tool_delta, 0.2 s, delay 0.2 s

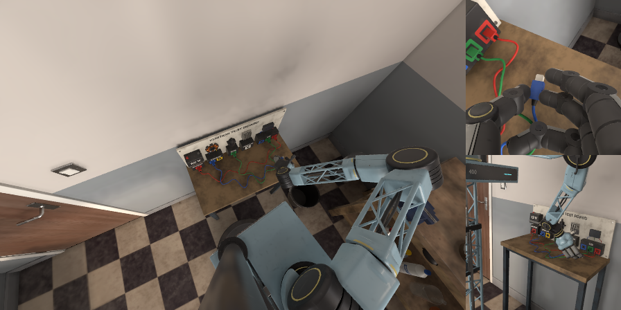R 331 1071 430, 21 74 64, 80 25 -54, 11, tips 0 -31 180, 30 11 178, 0 4 170, -30 -25 119. Base. Head 56 66. Camera 1133, 0 91 41, 100 0 0

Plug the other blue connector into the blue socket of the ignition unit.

R503455500530486456489t500517496i500500500m500482490r500500500 B500500500
